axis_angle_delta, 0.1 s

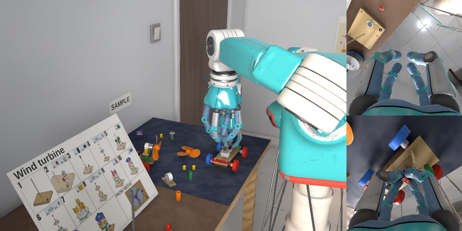R 303 -169 64, 0 0 -100, -98 21 0, 14, tips 0 -10 123, 10 0 123, 0 18 123, -12 0 123. L 268 322 327, 1 0 -100, -22 -97 0, 18, tips 0 16 123, 16 0 124, 0 -16 123, -16 0 124. Base. Camera 163 1103 689, 25 -89 -37, -96 -27 -1

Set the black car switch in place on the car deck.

right position: 0.0 0.0 -0.1; gripper: 0.0; thumb: 0.0 0.8 -0.5; index: -1.3 -0.1 -0.7; middle: 0.1 -1.2 -0.5; ring: 1.1 -0.1 -0.6
left position: 0.0 0.0 0.0; gripper: 1.8; thumb: 0.0 0.0 0.0; index: 0.0 0.0 0.0; middle: 0.0 0.0 0.0; ring: 0.0 0.0 0.0
base: 0.0 0.0 0.0
